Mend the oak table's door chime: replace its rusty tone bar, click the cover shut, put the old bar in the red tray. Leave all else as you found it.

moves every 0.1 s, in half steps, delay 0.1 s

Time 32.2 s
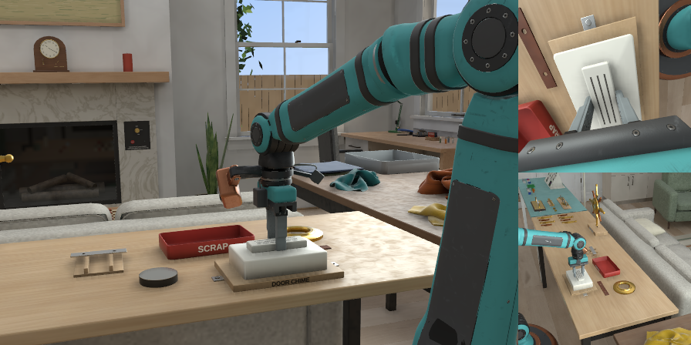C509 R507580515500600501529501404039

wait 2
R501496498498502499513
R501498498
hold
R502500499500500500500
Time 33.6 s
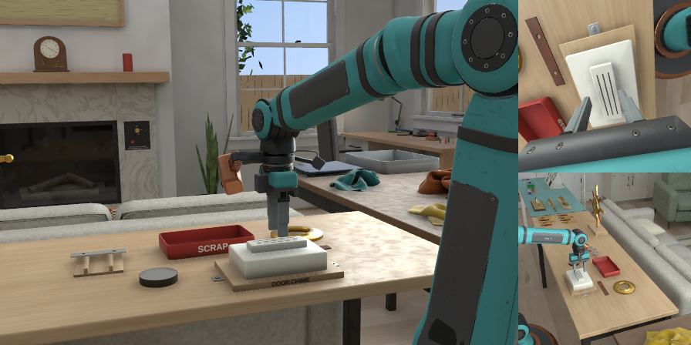C509 R508572518500600500529500404041

R549494614
R554500626
R553510621
R548528610
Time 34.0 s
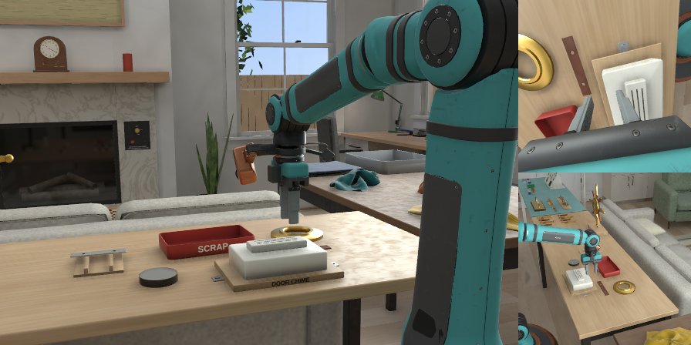C509 R517572539500600500529500404041

R536560582
R523588554
R512598526
R506588510
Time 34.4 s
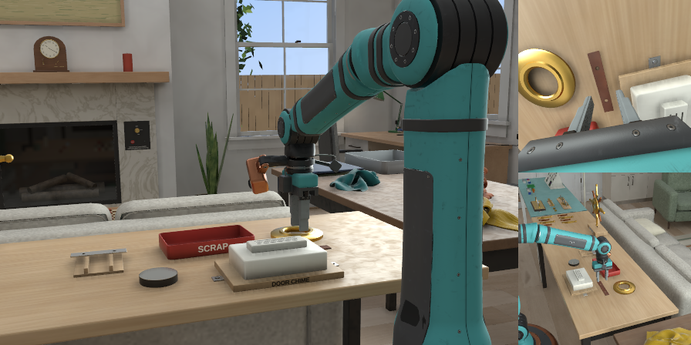C509 R522584551500600499529499404041

R502564501
R501540498
R501520498
hold
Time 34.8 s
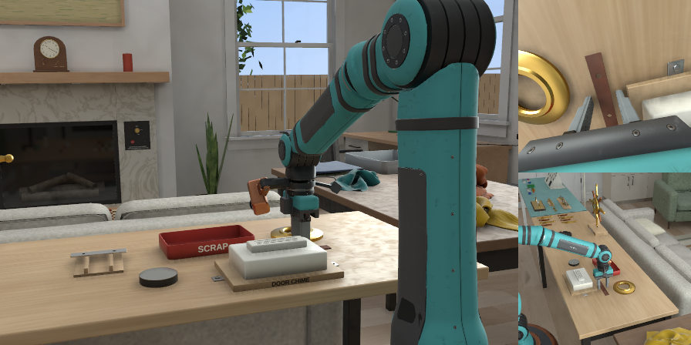C509 R522593551500600500529500404041

R501500498
hold
hold
R501498498500500500460
hold
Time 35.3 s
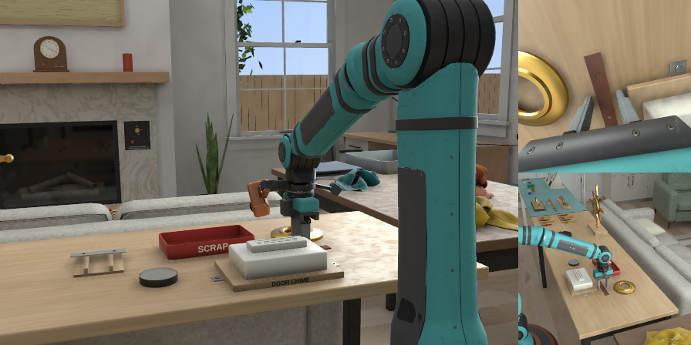C509 R522594551500600500529500404031

hold
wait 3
R501480498
R498458499
R494426500
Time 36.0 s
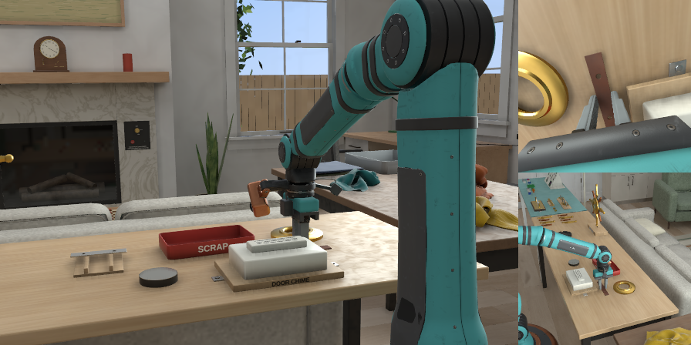C509 R522592551500600500529500404024

R484404500
R460408504
R430428506
R398458512
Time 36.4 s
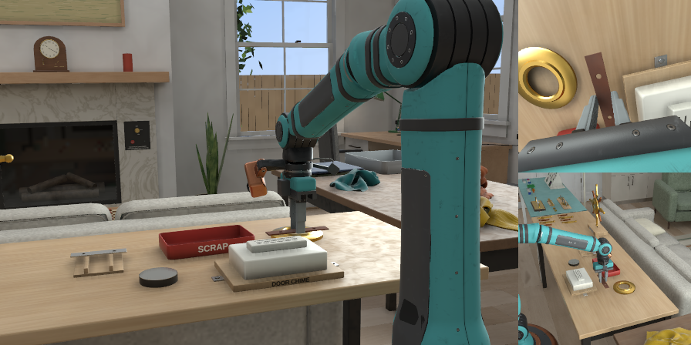C509 R520580551500600500529500404024

R376480517
R363492518
R359498517
R357498516
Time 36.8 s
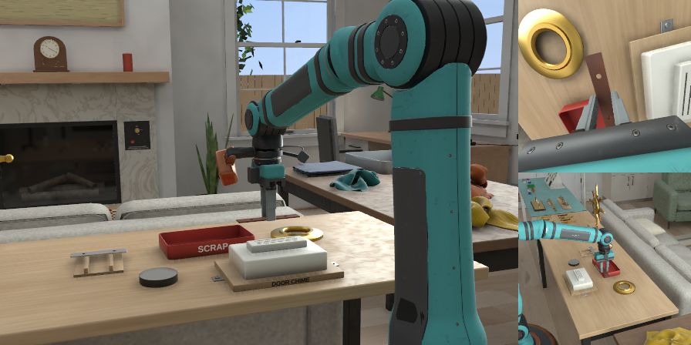C509 R498575555501600500529500404024

R359498517
R372498516
R391500515
R425506509
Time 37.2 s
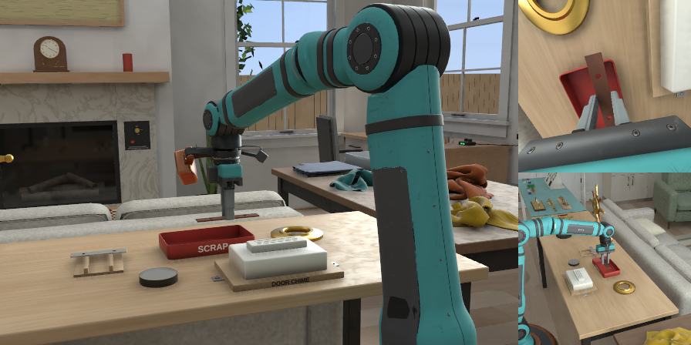C509 R477575557501600500529500404024

R455512505
R481512501
hold
hold
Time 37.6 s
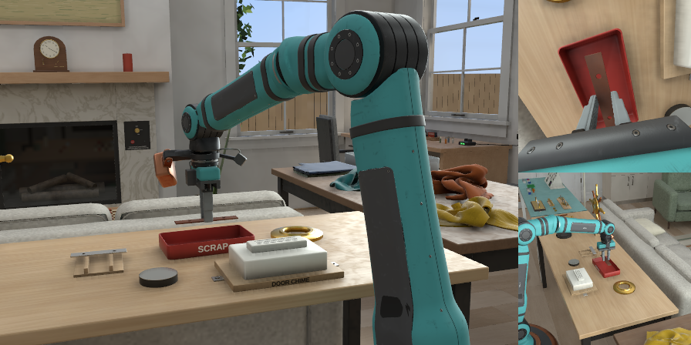C509 R467577559500600500529500404024

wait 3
R502496499
hold
hold
R502510499
R502526499
R502550499
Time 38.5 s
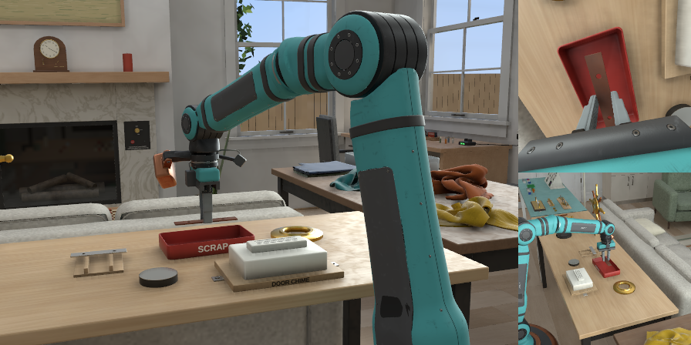C509 R467578559500600500529500404024

R502564499
R502564499
R502552501
R502534499
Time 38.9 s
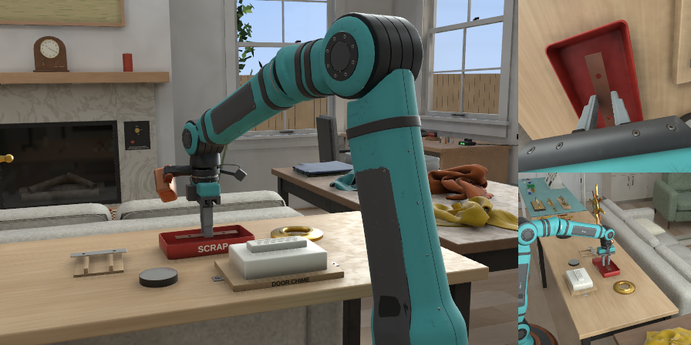C509 R467588559500600500529500404024

R501520498500500500512
R501510498
hold
hold
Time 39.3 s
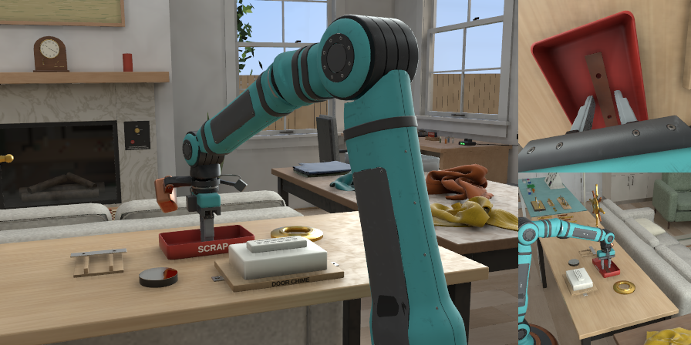C509 R467592559500600500529500404036

hold
hold
R502484499
R502466499
R502434499
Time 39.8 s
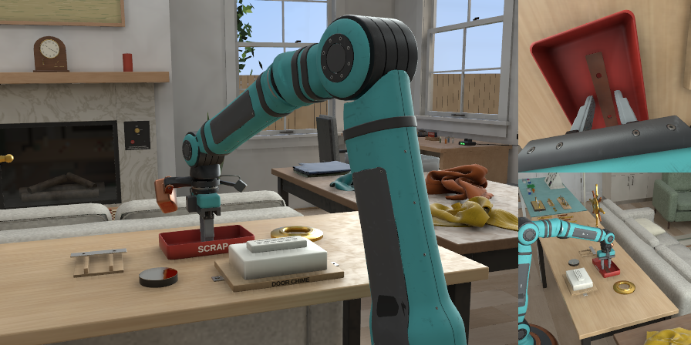C509 R467591559500600500529500404036

R502410499
R501398498
R502402499
R501422498
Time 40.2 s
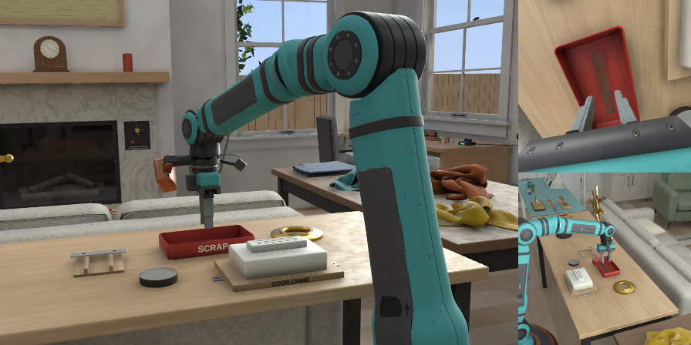C509 R467575559500600500529500404036

R502444501
R500470500
hold
hold
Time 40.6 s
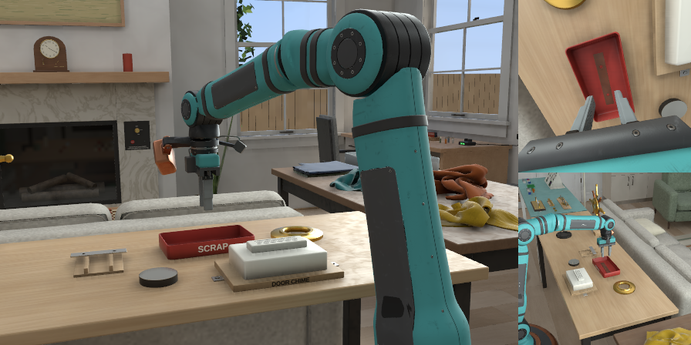C509 R467568559500600500529500404036

R502498499
hold
hold
hold
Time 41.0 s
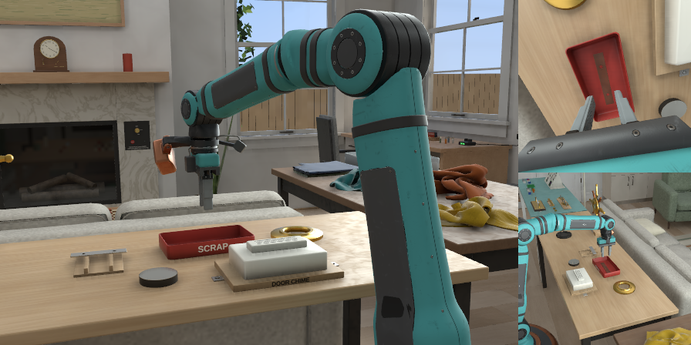C509 R467569559500600500529500404036

hold
hold
hold
hold
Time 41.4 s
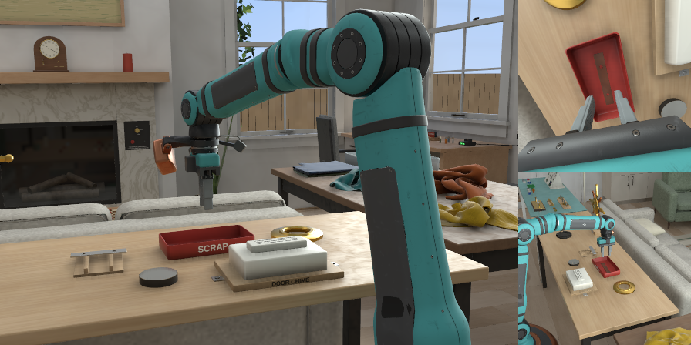C509 R467569559500600500529500404036

done
